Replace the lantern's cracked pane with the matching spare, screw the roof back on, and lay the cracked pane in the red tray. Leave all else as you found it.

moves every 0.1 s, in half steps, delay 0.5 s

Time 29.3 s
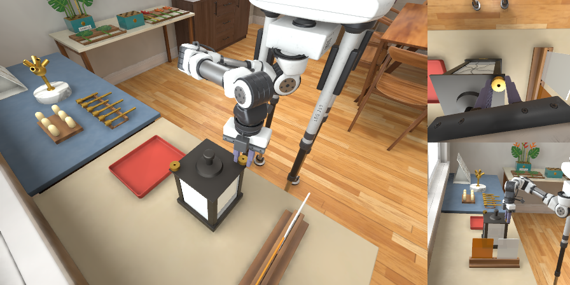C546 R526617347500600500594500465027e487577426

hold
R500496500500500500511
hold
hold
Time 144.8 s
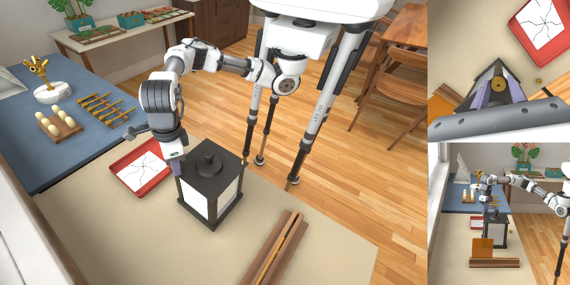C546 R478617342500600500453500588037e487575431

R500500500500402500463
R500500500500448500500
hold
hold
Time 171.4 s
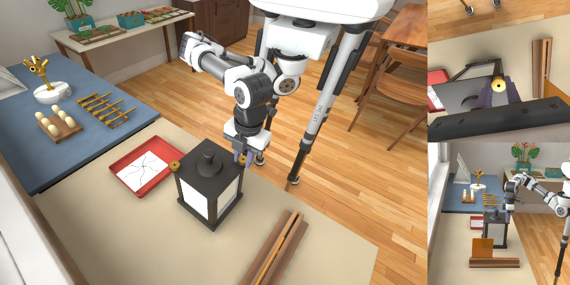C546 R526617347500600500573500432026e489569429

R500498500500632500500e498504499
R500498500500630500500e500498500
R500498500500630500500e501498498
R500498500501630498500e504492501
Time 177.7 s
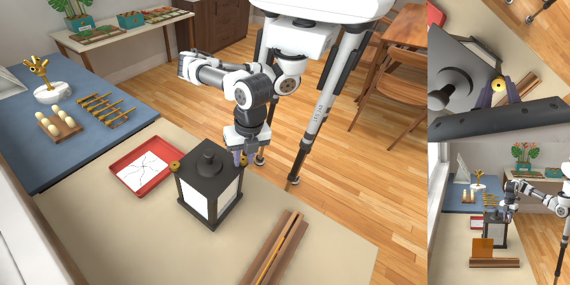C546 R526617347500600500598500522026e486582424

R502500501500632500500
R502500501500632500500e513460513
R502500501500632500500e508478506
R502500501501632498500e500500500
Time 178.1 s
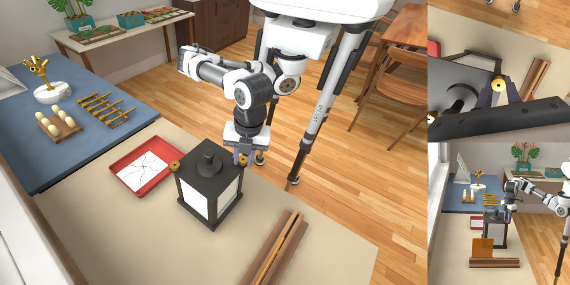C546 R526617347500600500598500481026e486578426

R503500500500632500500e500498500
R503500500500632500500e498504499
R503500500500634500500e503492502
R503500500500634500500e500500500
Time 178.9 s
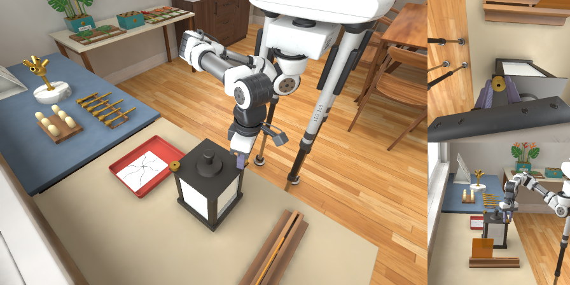C546 R525618347499600500451500413026e489569429

R501500498500632500500e498504499
R501500498500634500500e503492502
R500500497500632500500e500500500
R500500497500632500500e502496501
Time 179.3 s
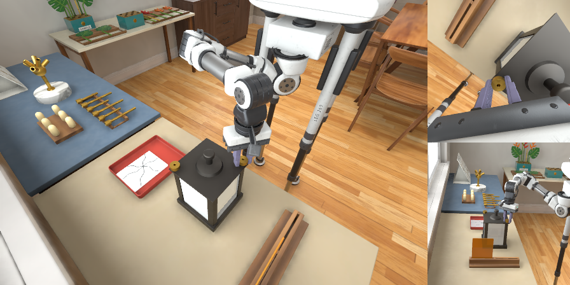C546 R526618347499600500401500484026e489568429

R498500499500630500500e498502499
R498500499500630500500e499502502
R498500499500630500500e499500502
R498500499500632500500
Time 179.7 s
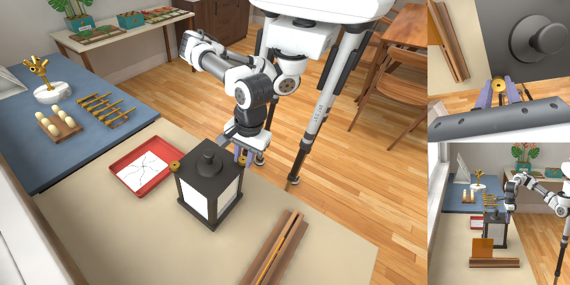C546 R526618347500600500427499568026e489568429

R500500500500632500500e511470509
R500500500500604500500e504492501
R500500500500556500500
hold
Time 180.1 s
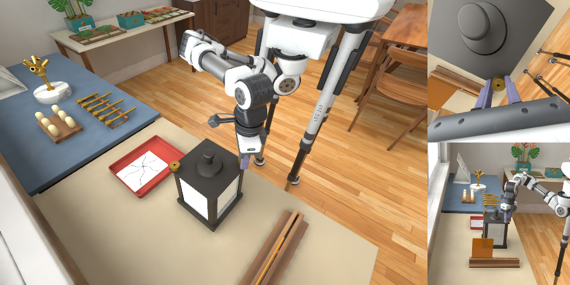C546 R526618347500600500506500600026e489568429

hold
R499498502500500500500
R499498502500500500512
hold
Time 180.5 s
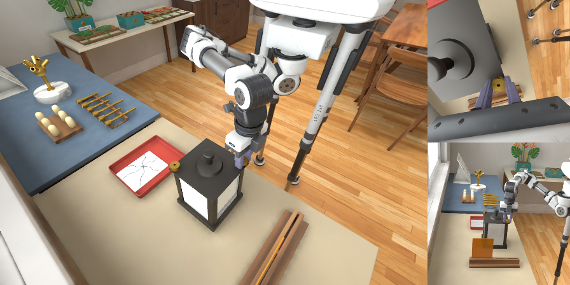C546 R526618347500600500575500566026e491565430

hold
hold
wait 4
R501502498500492500500
R501502498500452500500
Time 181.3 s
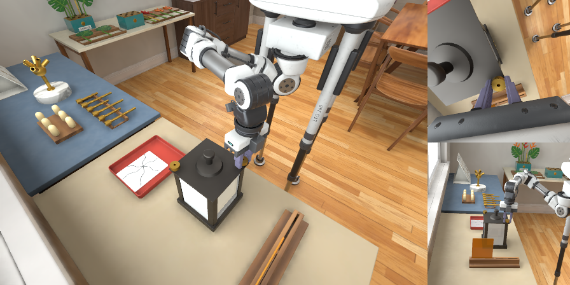C546 R526618347500600500577500564026e490565430

R500500500500408500500e484544488
R500500500500382500500
R500502500500376500500
R501500498500374500500
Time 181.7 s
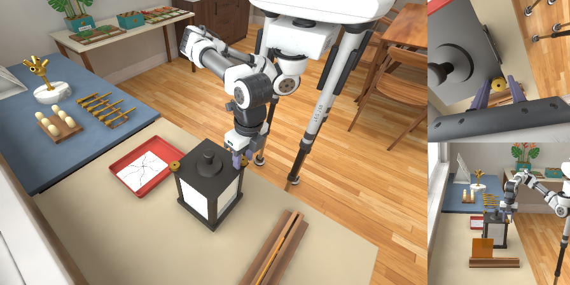C546 R526618347500600500577500564038e490565430

R500500500500374500500e494516498
R500500500500374500500
R500500500500376500500e500498500
R500500500498376499500e498508499
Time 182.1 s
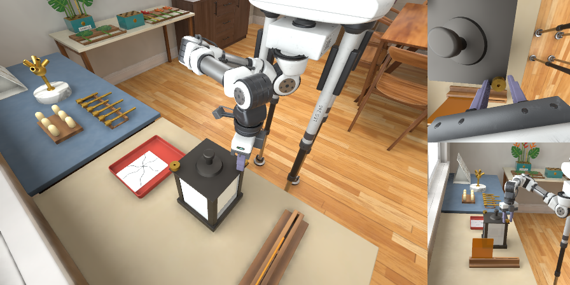C546 R526618347500600500526500597038e488572428

R500500500500376500500e502490504
R502500501500374500500e499502502
R500500500499374502500e502490504
R500500500498374499500e499504502
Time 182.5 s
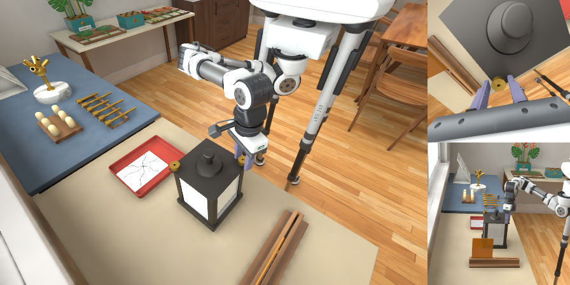C546 R526618347500600500443500582038e487577426

R500500500500374500500e500496503
R500500500500374500500e498506499
R500500500500382500462e498504499
R500500500500422500500
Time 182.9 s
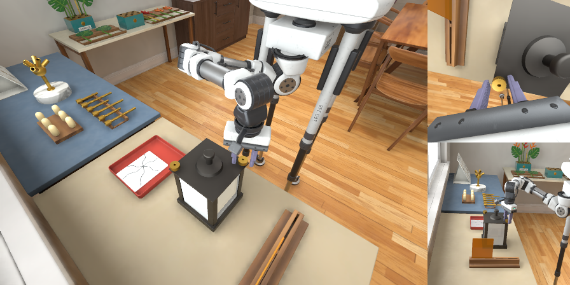C546 R526618347500600501401500511038e487577426

hold
hold
hold
hold
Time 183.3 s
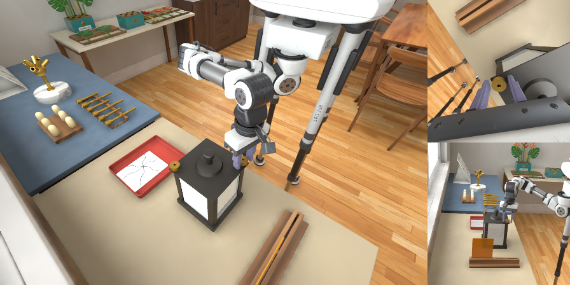C546 R526618347500600500427500432038e487577426

R500500500500508500500
R500500500500546500500
R500500500500590500500e512458514
R500500500500618500500
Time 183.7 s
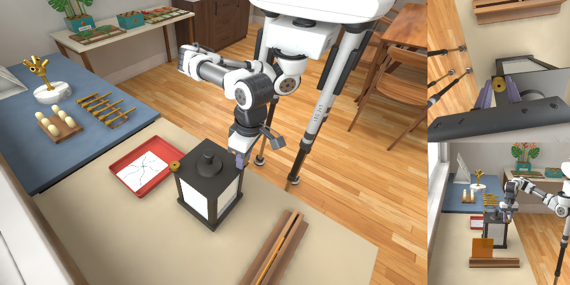C546 R526618347499600500445500416027e486578426

R500500500500624500500
R500500500500624500500e505482507
R500500500500624500500e503490505
R502500501500624500500e497506500
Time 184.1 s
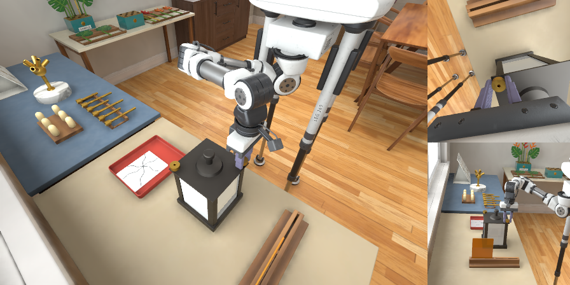C546 R526618347500600500430500429027e487577426

R502500501500624500500e499500502
R502500501500624500500e497506500
R502500501500624500500e502498501
R502500501501624498500e500502500
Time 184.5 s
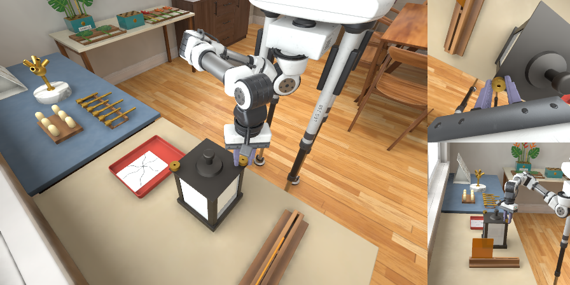C546 R526618347500600500400500505027e489568429

R502500501501624498500e497504500
R501500498500626500500e498502499
R500500500500618500500
R500500500500578500500
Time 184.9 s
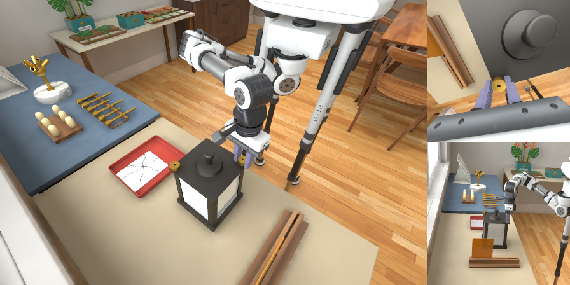C546 R526618347499600500438500578027e489568429

R500500500500536500500
hold
hold
R500500500500502500518
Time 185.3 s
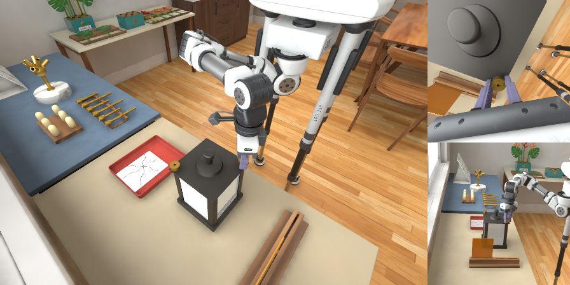C546 R526618347500600500517500599027e489569429

hold
hold
hold
R500494500
R500470500
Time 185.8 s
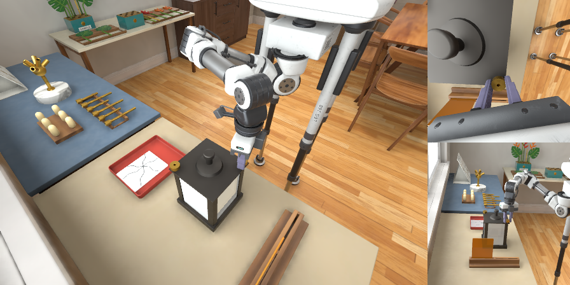C546 R526618347500600500540500592027e490566430

R500442503499492502535
R508418512489460507500e504488518
R520410523478426515500e497502536
R533414536465404528500e491514557
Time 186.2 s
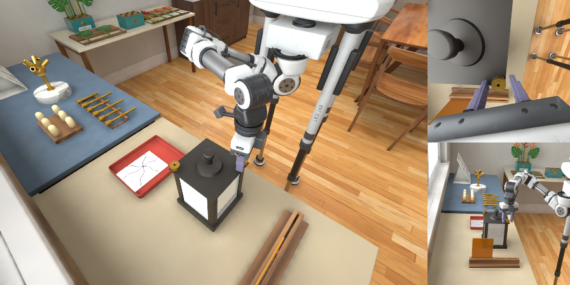C546 R526618347500600500540500591045e490566430

R541426545460398540500e488524567
R547438553461400549500e489528563
R549448557469408552500e489532550
R545460553481426543500
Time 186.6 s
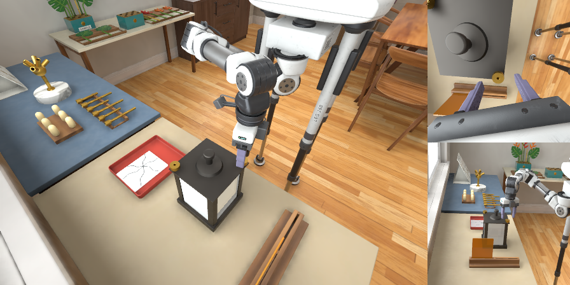C546 R526608348498600498531503595073e492563431

R536474544492448532500
R521488525500474516500
R508496509
hold
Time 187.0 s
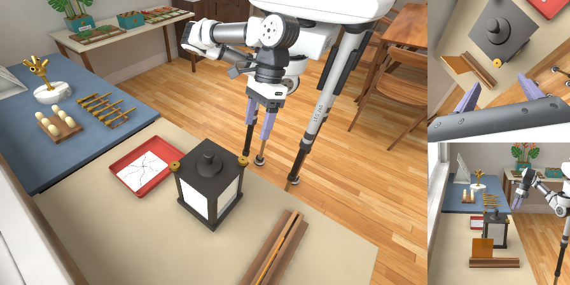C546 R534593356485593467462525589080e490567443

R498500499500500500500
R500500500
hold
hold
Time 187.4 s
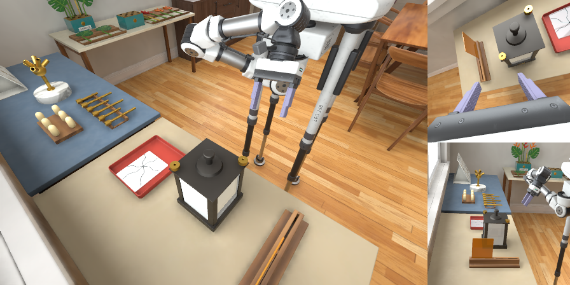C546 R541587365479585452426518565080e489570447

hold
hold
hold
hold
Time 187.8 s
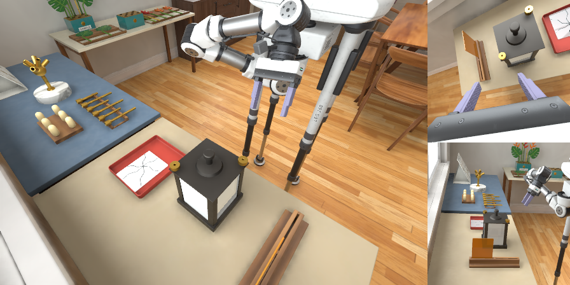C546 R541587365479586452426518565080e489570447

hold
hold
hold
hold
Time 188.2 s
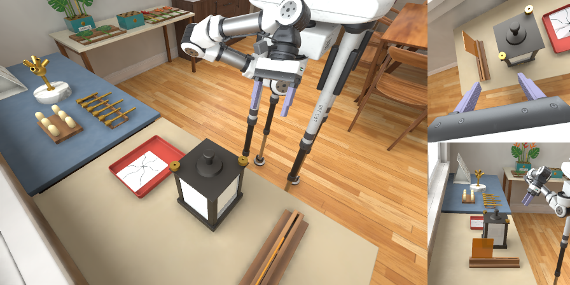C546 R541587365479586453426518565080e489570447

hold
hold
hold
hold
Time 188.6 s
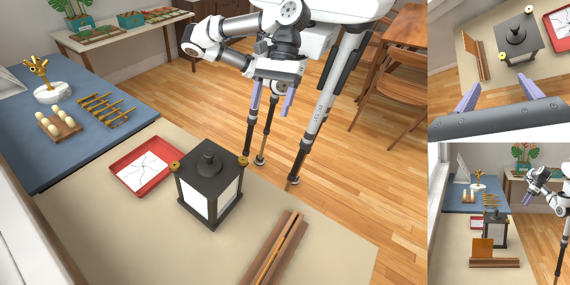C546 R541587365479586453426518565080e489569447

done
